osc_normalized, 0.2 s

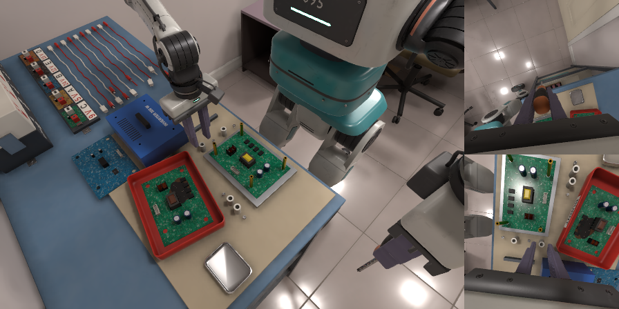R 404 -100 66, 0 0 -100, 100 0 0, 30. L 406 362 253, 0 0 -100, 98 -18 0, 29. Base. Camera 615 302 614, -35 -45 -82, -74 67 -5

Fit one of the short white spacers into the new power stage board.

[-0.002, 0.000, -0.048, 0.000, 0.000, 0.000, 0.53, 0.000, 0.000, 0.000, 0.000, 0.000, 0.000, 1.00, 0.000, 0.000, 0.000]
